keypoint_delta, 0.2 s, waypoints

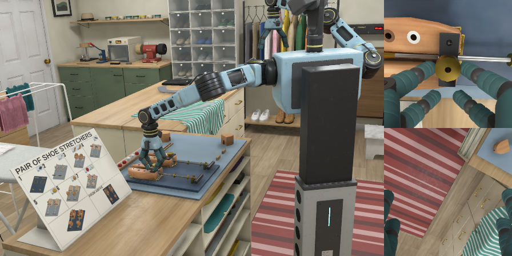R 397 231 1985, 0 100 0, -100 0 -8, 112, tips 19 -66 131, 19 66 131, -19 66 131, -19 -66 131. L -194 641 1490, 0 100 0, 93 0 -36, 23, tips 18 19 131, 19 -20 131, -19 -16 130, -19 14 130. Base. Camera 1605, -2 31 95, 100 5 0

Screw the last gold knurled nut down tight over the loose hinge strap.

R500500500499500500499500500 L499500499497500502506500500t501500500i500501500m500501500r500499500 B500500500
